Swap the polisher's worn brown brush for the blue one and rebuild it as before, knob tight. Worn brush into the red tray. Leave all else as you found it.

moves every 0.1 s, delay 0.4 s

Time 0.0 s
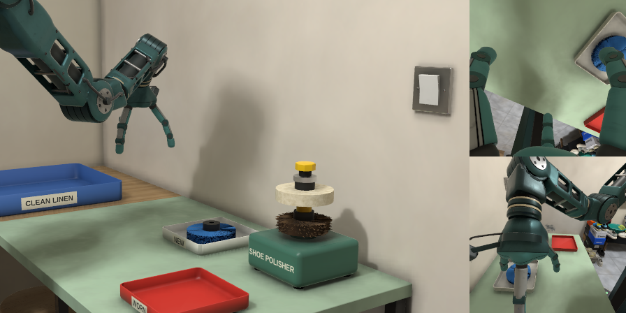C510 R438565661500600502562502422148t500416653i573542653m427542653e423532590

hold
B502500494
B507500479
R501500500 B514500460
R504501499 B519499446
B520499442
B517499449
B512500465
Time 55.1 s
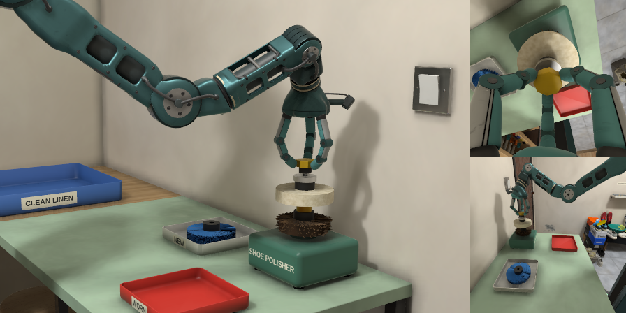C510 R535561584500600499482500402035t500474652i523513652m479512651e472527549

Ri481488491
Rt500514494
hold
hold
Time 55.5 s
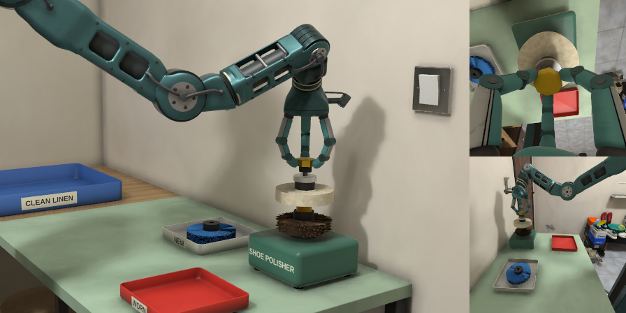C510 R535560584501600500490500400035t500474651i523513652m479512651e474525549

R500499500
R500498500
R500491500
R499482500
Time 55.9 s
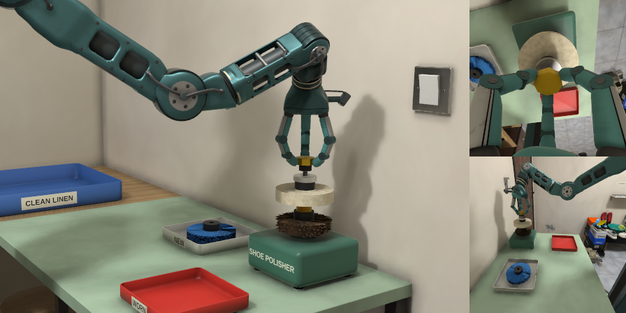C510 R535560584500600500490500401035t500474652i523513652m479512651e474525549

R498472500
R493470501500501501500i482488490
R480481502500506501500i482488490
R466497503500511500500i482488490
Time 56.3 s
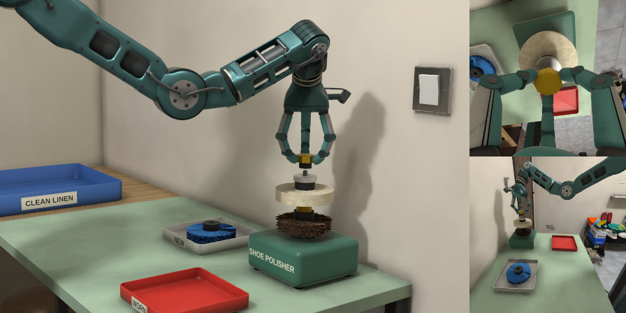C510 R535556584501600500490500401035t500474651i523513652m479512651e474524549

R456511503500514500500t500515494i480487490m516490492
R452518503500515500500t500518492i477485487m519489490
R451521503500516501500t500520491i475484485m522487488
R451522503500516501500t500521490i474483484m523486487
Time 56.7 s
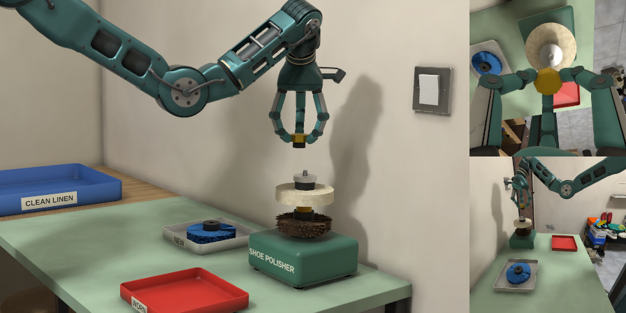C510 R528549584500600500482500402035t500474651i523513652m479512651e471528550

R454525503500516501500i474483484
R457529503499516500500t500520490i474483484
R462535502499514500500i474483484
R468539502500511501500i474483484
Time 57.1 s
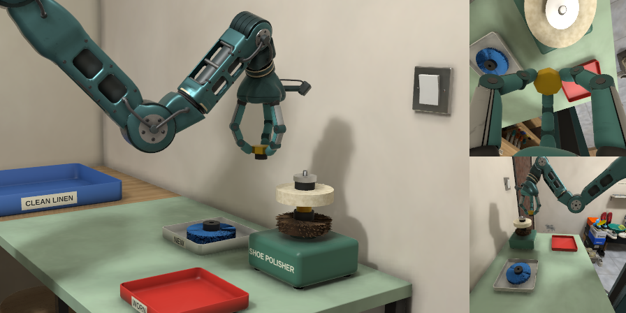C510 R507557585500600500460500408035t500474651i523513651m479512651e455544550

R476545502500506501500t500521490i473483483m524486486
R483549501i472482483
R490552500i472482483
R496552500i472482483
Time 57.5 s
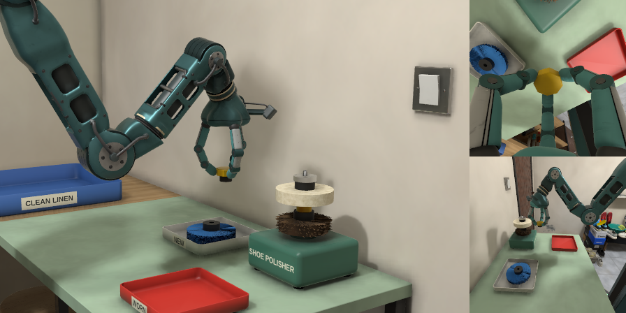C510 R491571586500600500443500418035t500474651i523513651m479512651e436555546

R499552500i472482483
R500551500i472482483
R500544500i472482483
R500536500i473482483
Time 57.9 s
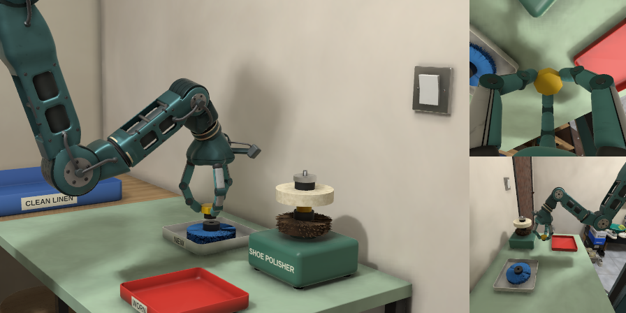C510 R486592586499600499441499419034t500474651i523513651m479512651e424559540

R500525500i473482483
R500516500t500516493i479486489m519489491
R500508500t500506498i492495497m507496497
Rt500499500i501500500m499500500
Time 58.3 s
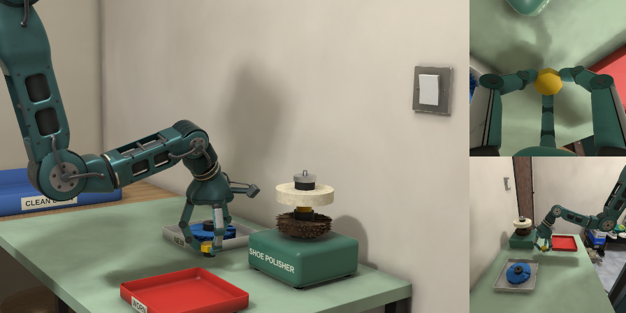C510 R486611586499600499441499419034t500474651i523513651m479512651e420560538

Rt500499500
R500501500t500499500i501501500m499501500
Rt500498500i501501500m498501500
Rt500494500i505503500m494503500
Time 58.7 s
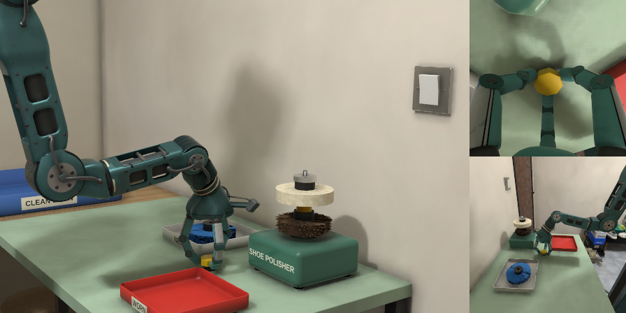C510 R486615586500600500441500419037t500473651i524514652m478513651e420560538

Rt500492500i506503500m493504500
Rt500495501m494503501
Ri502501500
R500494500501500498500t500499501m498501501
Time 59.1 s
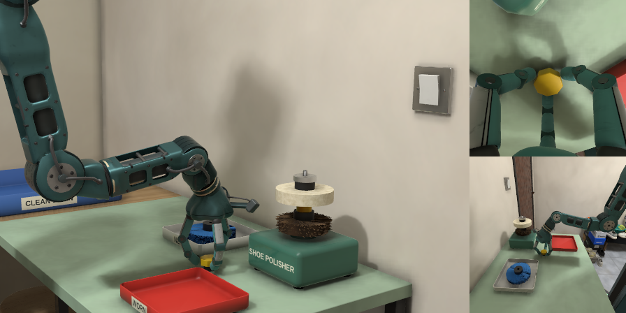C510 R486615586500600500441500419043t500470651i527515652m475514651e419560538

R500486500503500496500
R499474500505500493500
R498462499507500489500
R498453499508500487500
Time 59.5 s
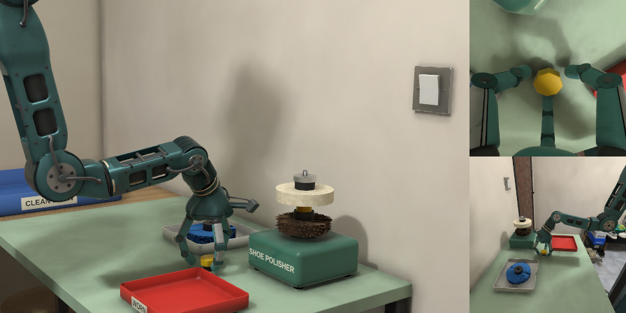C510 R486615586501600500441501419054t500465652i531518652m470517652e419560538

R499450498509500486500
R502451498510500485500
R504453498510500485500
R508457499510500485500
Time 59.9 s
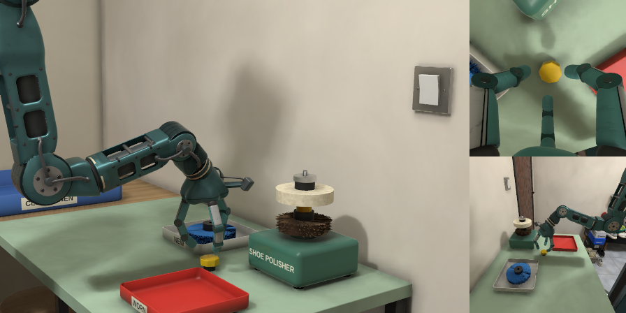C510 R486600586515598510442517420055t500464653i531518652m469518652e412561533

R512461499509500486500
R518464498506500491500t500496500i503502500m496502500
R525466499500501500500
R533469499495501508500
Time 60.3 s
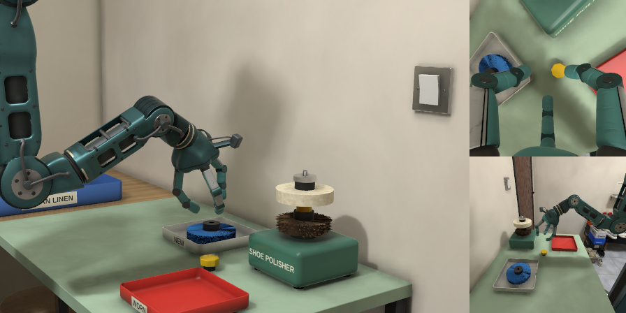C510 R488580586535591524449540424055t500464653i531518652m469518652e406562530

R539474499492502513500
R545479498491502515500
R549482498490502516500
R551484497490502515500
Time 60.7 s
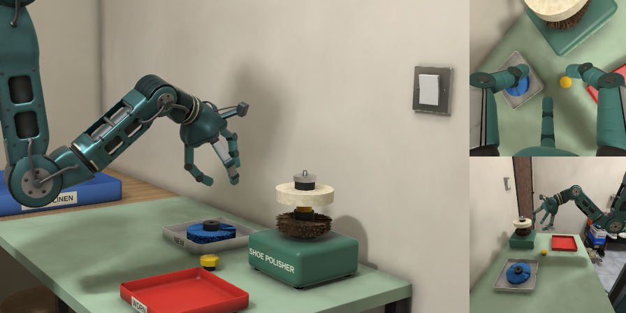C510 R498566586538589526449543425062t500461653i534519652m466520652e419561536

R552486497491502515500
R548491497492502514500
R541498498492502512500
R529507499494501507500
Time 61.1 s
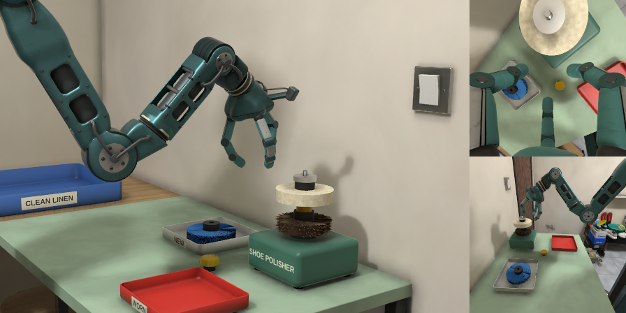C510 R517558585517598511440520422063t500460653i534520652m466520652e450548546

R515513499
R504513499500500500500
R500507500
hold
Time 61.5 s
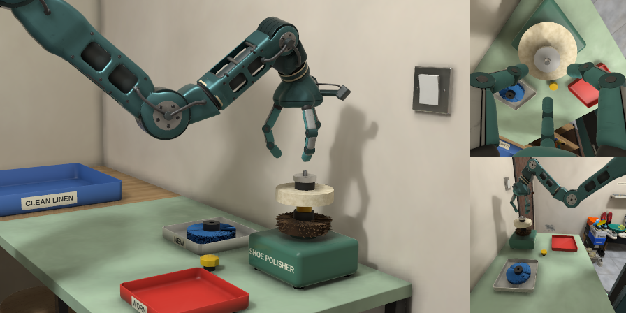C510 R534557584500600500436500423063t500460653i534520652m466520652e468531551

hold
hold
hold
R500507500t500502500i498499500m502499500
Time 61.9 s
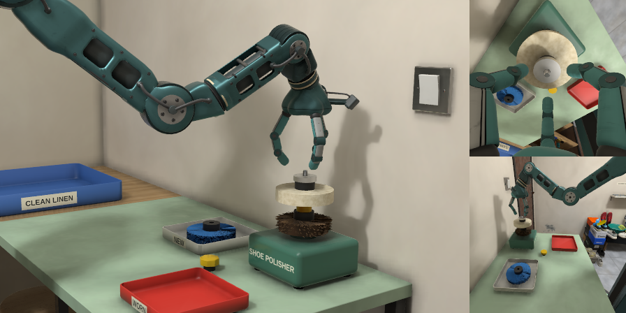C510 R535561584500600500436500423063t500460653i534520652m466520652e468532551

R501515500t500504499i496498499m504497499
R501519500t500502500i499499500m502499500
R501517500t500507500i495497500m505497500
R501511500t500504501i492496501
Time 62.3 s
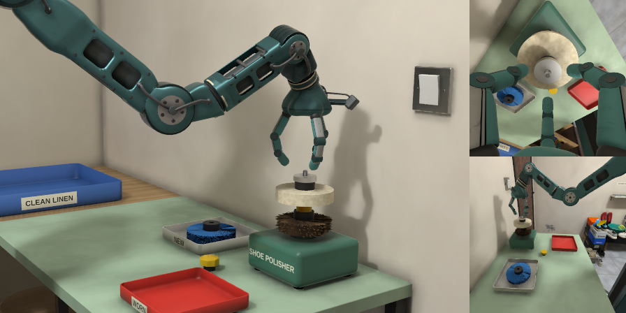C510 R535561584500600500436500423062t500461653i534520652m466520652e468532551

R500504500500499500500t500505500i497498501
Rt500505500i496498500m504498500
Ri497498500m504498500
Rt500501500i498499500m501500500
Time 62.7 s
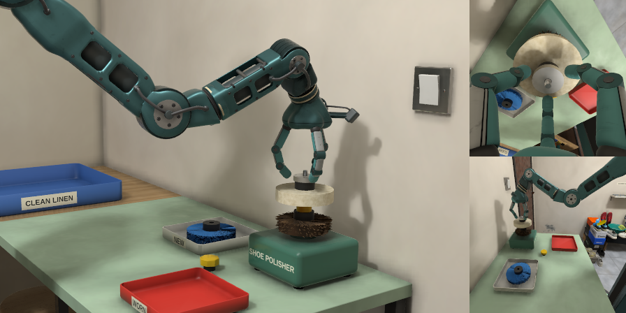C510 R536568584500600500437500423050t500467653i529517652m471517652e466534550

Rt500506498i492495497m507496498
R500498500t500511495i485492493m514492494
R500490500t500513495i483490493m516491493
R500480500i484491493
R497470500t500513495i483490493m516491493
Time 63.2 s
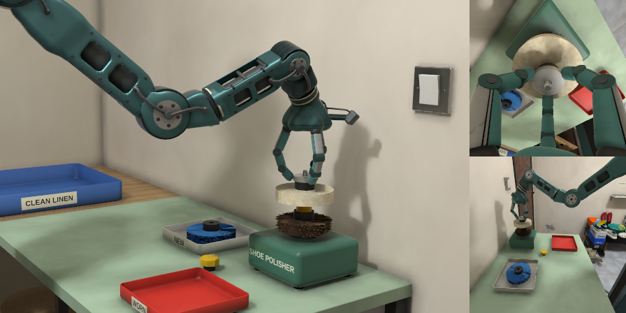C510 R535568584500600500437500422044t500470653i526515653m473516652e466534550

R492466501
R476476505500497500500
R460491509500495500500
R448503511500494500500
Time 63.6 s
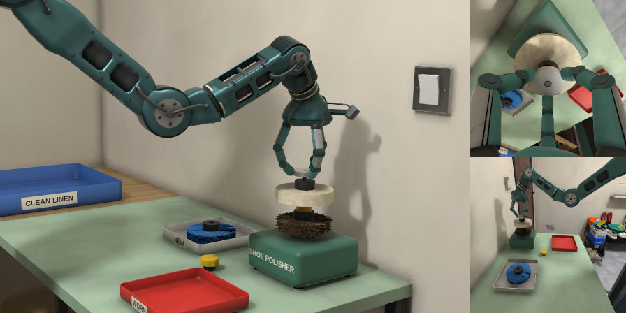C510 R535563584500600500437500422041t500472652i525514652m475515652e468532551

R445507511500493500500
R444510511500493501500
R444511511500493501500
R445511511499493501500
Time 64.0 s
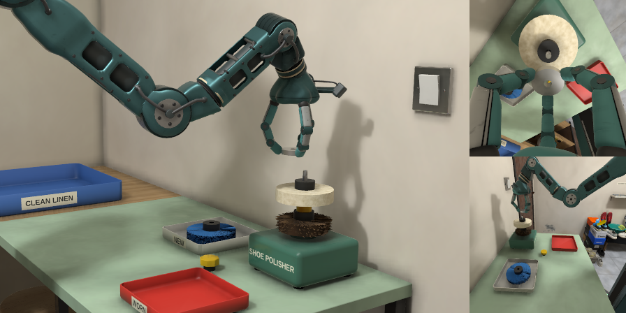C510 R524555586501600500441500419040t500472652i525514652m475515652e461538552

R445511511499493501500
R445514511500493501500
R447518511500493501500
R451525510500493501500
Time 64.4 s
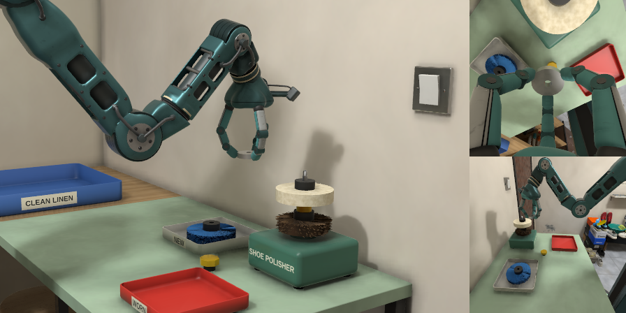C510 R501559590501600500449501414040t500472652i525514652m475515652e447548552

R456533509500493501500
R465542507
R474548505
R485553503
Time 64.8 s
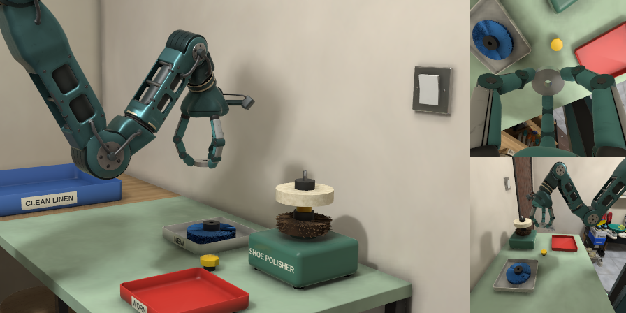C510 R478565594501600500458500409040t500472652i525514652m475515652e431556550

R493556501
R498557500
R500555500
R500549500
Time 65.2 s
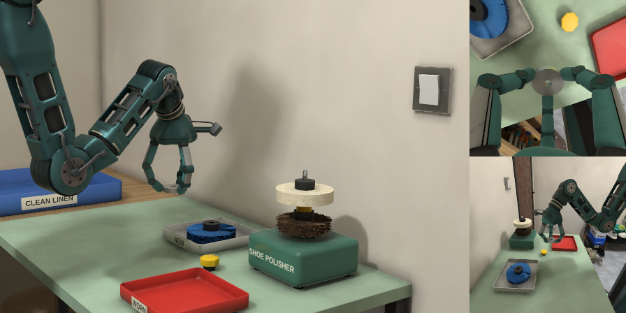C510 R465583596500600499463500407040t500472652i525514652m475515652e417560540

R500540500
R500529500
R500519500t500510496i487492494m512492495
R500509500t500503499i496497499m504497499
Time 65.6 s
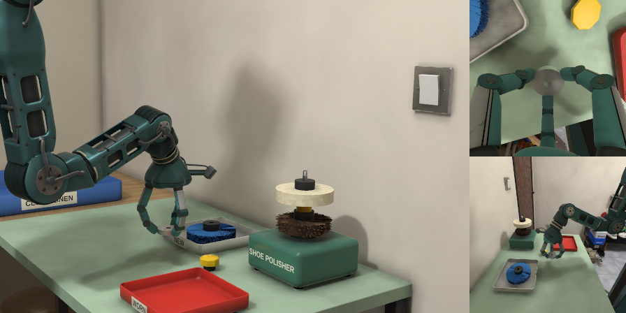C510 R463607597500600499463499407040t500472652i525514652m475515652e411561535

R501502500500499500500t500499500i501500500m499500500
R500501500500499500500t500499500i501501500m499501500
Rt500498500i502501500m498501500
Rt500498500i502501500m498501500
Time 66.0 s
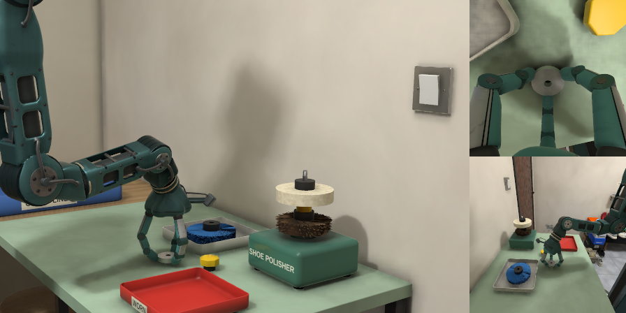C510 R464617597500600500463500407041t500472652i525514652m475515652e410561534

Rt500494500i506503500m495503500
R500501499t500489501i510506501m491505501
Rt500489501i511506501m489506501
Rt500491500i509505501m490506501
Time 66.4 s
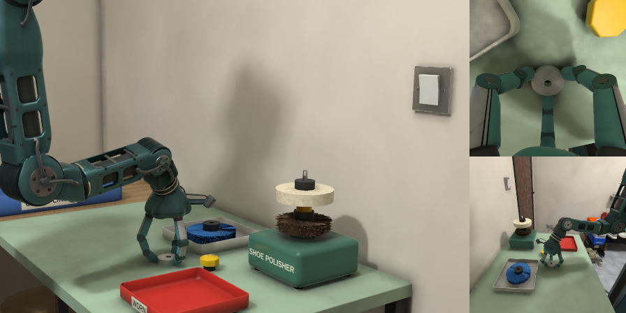C510 R464617597500600500463500407044t500470652i526515652m473516652e410562534

Rt500494500i507504501
R500497499501499499500t500498500i504502501m496502501
R499489499503498497500t500506499i494497499m506496499
R499476499506497493500t500513498i485491497m515491497
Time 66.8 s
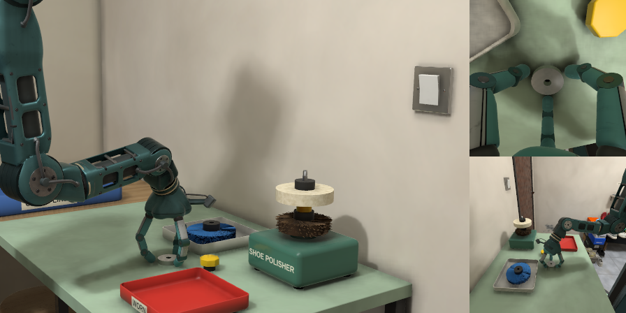C510 R464617597500600500463500407063t500459653i534520652m466520652e410562534

R499463499509496490500t500517496i479488494m521488494
R499455498511495488500t500500501i501501501m500500501
R499452498511495487500t500492502i510506503m491505503
R500452499512494487500
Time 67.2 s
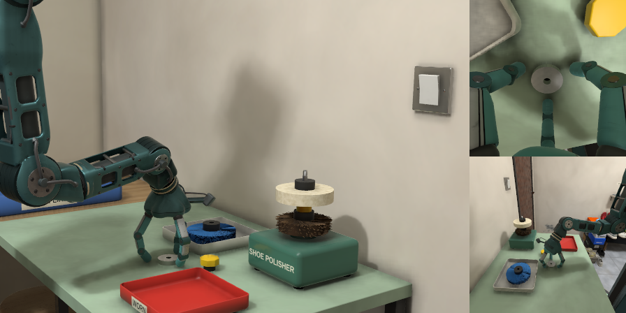C510 R464614597503600503465504406064t500459652i534520652m465520652e408562531

R502454499512494487500
R506457497512494486500t500499500i502501500
R510461496512494486500
R515464496511496488500t500501500i498499500m502499500
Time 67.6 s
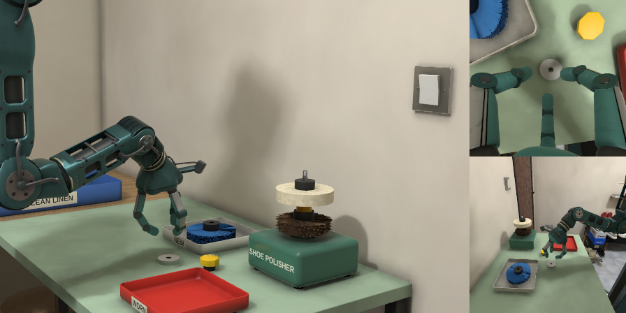C510 R464596596520596519474524406056t500462652i531518652m469518652e400561525

R520467495508498492500t500505499i493496498m507496498
R527470495503502498500t500502500i498499500m502499500
R534473495497507506500t500503500i496497499m504498499
R541476494493510511500t500500501i502501501m498501501
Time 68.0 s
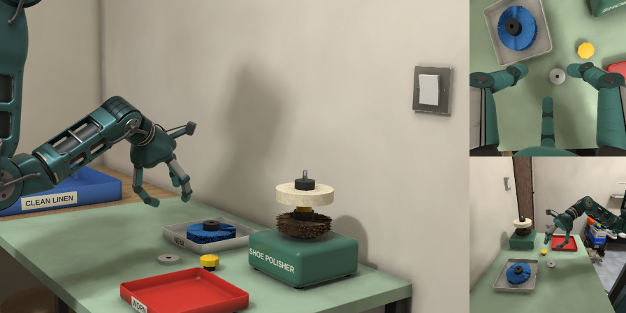C510 R467578596535586538489544411062t500460652i534520653m466519653e395561522

R546480492492512513500
R550485491491512513500
R553488490491512513500
R555489490492512512500
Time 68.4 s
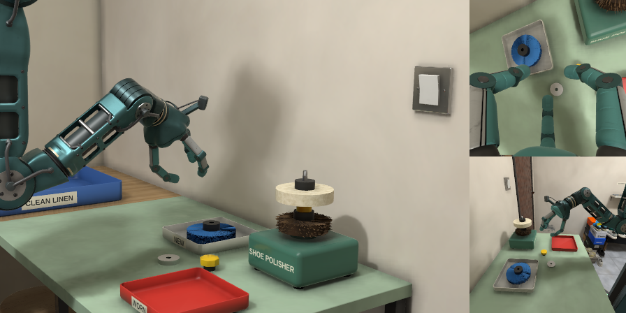C510 R479565594536585538484546413053t500464652i530517652m470517652e411562532

R556490490492512512500
R556490490492511512500
R556490489492511512500
R553494490492511511500
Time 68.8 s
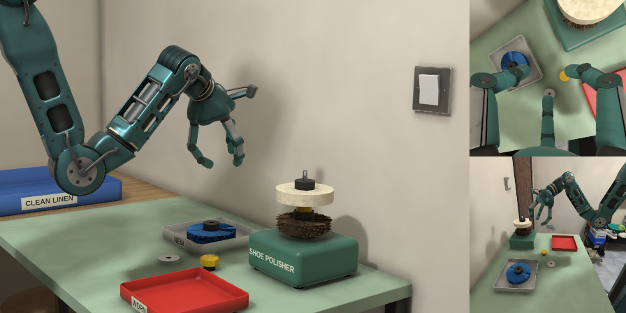C510 R500560590524595521462529412056t500463653i532518653m469518653e438554544

R548499491492510510500
R535507494494508507500
R519514497498504503500
R507515499500501500500
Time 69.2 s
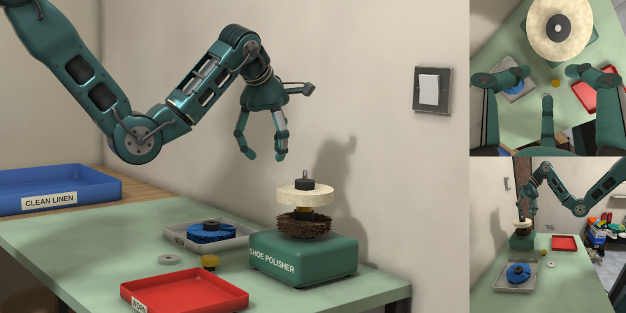C510 R523556586508599507444511418056t500463653i532518653m469518653e461539550

R502508500
R500502500
hold
hold
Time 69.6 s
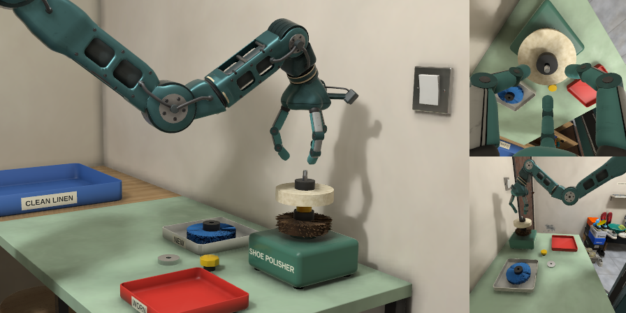C510 R535560584499600500436499423056t500463653i532518653m469518653e468531551

R500506500t500503499i497498499m502499499
R500512500t500507498i491495498m508495498
R499519500t500503499i497498499m503498499
R500521501t500507499i492495498m509495498
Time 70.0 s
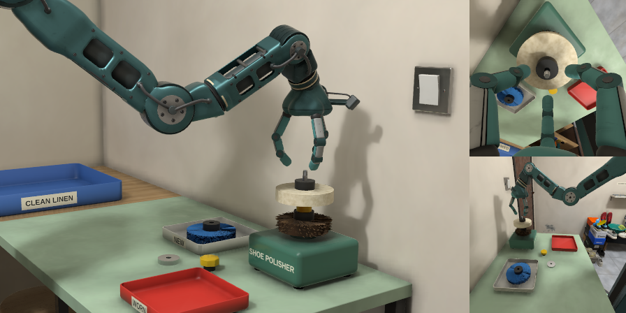C510 R535561583500600500436500423056t500463653i532518653m469518653e468532551

R500519501t500502501i499499501m501499501
R500514501t500502501i498499501m502499501
R500508500t500502501i499499501m501499501
R500503500500499500500t500504501i497498501m498501501
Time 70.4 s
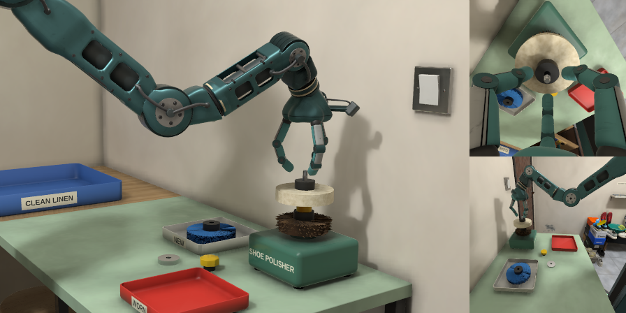C510 R535566583500600500436500423046t500468651i526515651m473515651e466534550

Rt500501500i499499500m501499500
Rt500510496i487492494m514492494
Rt500517492i478487488m523487489
Rt500513495i484490492m516491493
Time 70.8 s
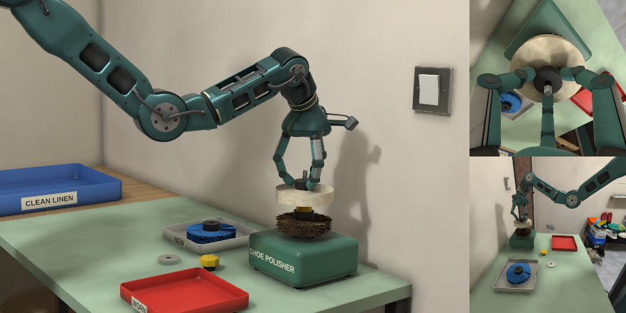C510 R535571584500600500436500423039t500472652i524514652m476514652e465535550

R500498500t500514494i482490491m517490491
R500490500
R500481500
R500471500i481489490m518490491
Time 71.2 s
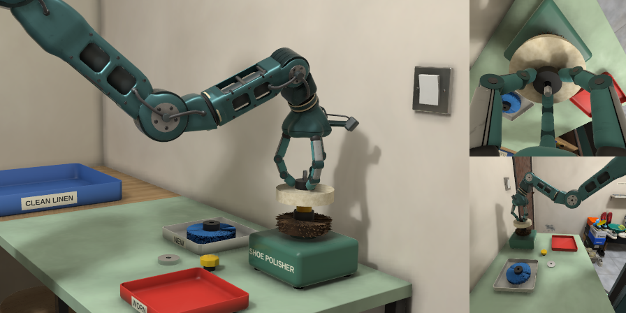C510 R535572584500600500437500422034t500474652i522513652m478513651e465535550

R500464500t500516493i480488489m520489490
R500460500i480488489
R497462501t500518492i477486487m522487488
R485471506500497500500t500520490i475485485m525486486
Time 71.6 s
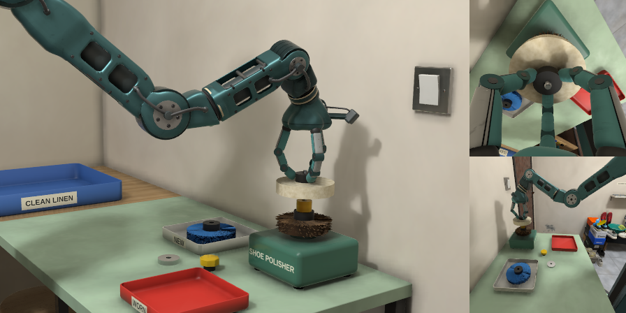C510 R535565584500600500437500422034t500474652i522513651m478513651e467533550

R472482512500494500500i475485485
R459496516500492501500i475485485
R453504519500491500500i474484484m525485485
R450510521499490500500
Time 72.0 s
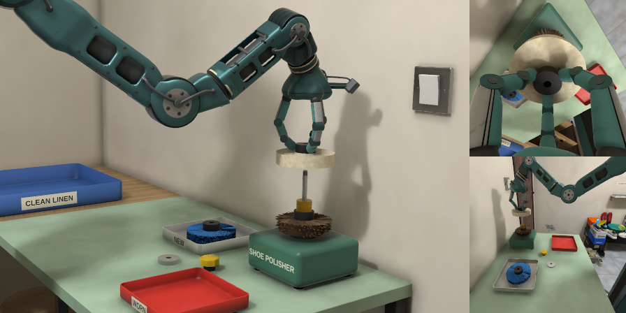C510 R533550585501600500438501421034t500474651i522512651m478513651e470528552

R450510521499490501500
R450510520500490501500t500521490i474483483m526485484
R451510520500490501500
R450510520500490501500i473483483
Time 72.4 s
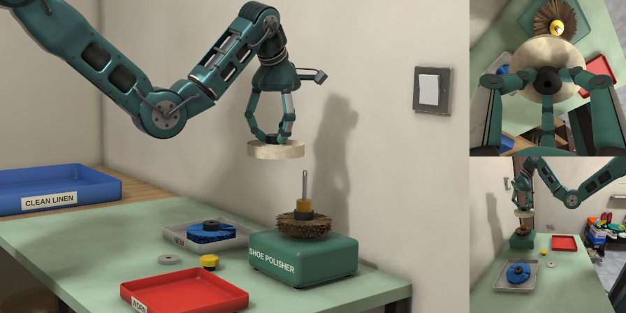C510 R515550592501600500449501414034t500475651i522512651m478513651e461537556

R451509521500490501500i473483483
R451509521500490501500i473483483m527484484
R451509520500490500500i473483483
R450510520500490500500i473483483
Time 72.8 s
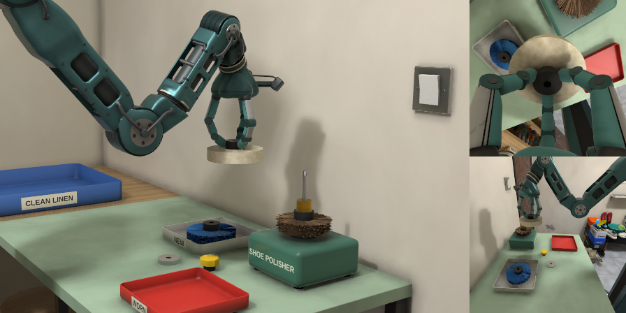C510 R494554600501600500462500408034t500475651i521512651m478512651e449545558

R450510520500490501500i474483483m526484484
R451512520500490501500i474483483
R452514520500489501500i474483483
R454520519501488501500i474483483
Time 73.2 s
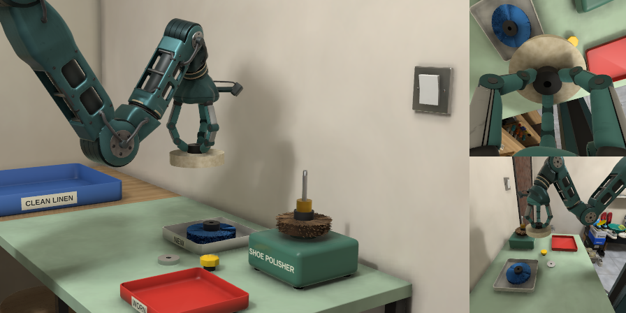C510 R473558608501600500475500403034t500475651i521512651m478512651e437550560

R457526518501488501500i474483483
R463534515500492500500i474482483
R470541512500496500500i474482483
R481548507i474482483
